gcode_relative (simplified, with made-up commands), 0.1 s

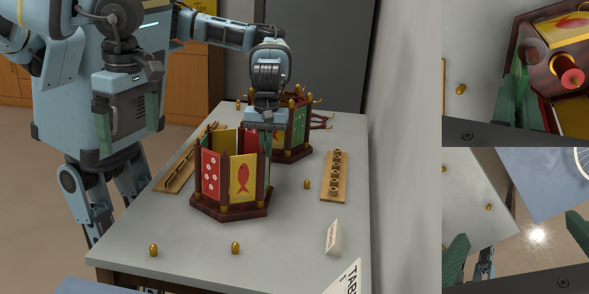R 412 -381 372, 0 0 -100, 0 -100 0, 110. L 465 77 168, 3 2 -100, -96 -28 -3, 4. Base. Camera 939 -935 690, -47 78 -42, 85 52 0

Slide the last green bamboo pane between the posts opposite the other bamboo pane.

T2 G91 G1 X-1.5 Y-0.8 Z-0.9 A0.0 B0.0 C0.0 S0.1
